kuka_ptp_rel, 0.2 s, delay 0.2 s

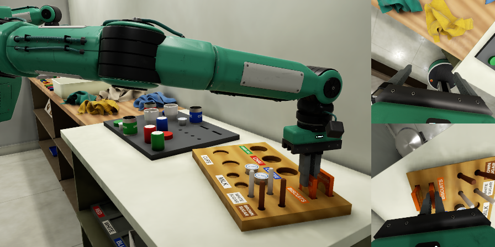R joints 73 90 -86 60 -83 78 -81, 399 -850 57, 0 0 -100, -77 63 0, 10. L joints 105 58 -92 113 102 -97 56, 517 287 241, 0 0 -100, 0 -100 0, 110. Torso joints 584. Base. Camera -272 -1045 378, 75 60 -28, 62 -79 -2

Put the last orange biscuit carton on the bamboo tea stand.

R: GRIP(24.5)
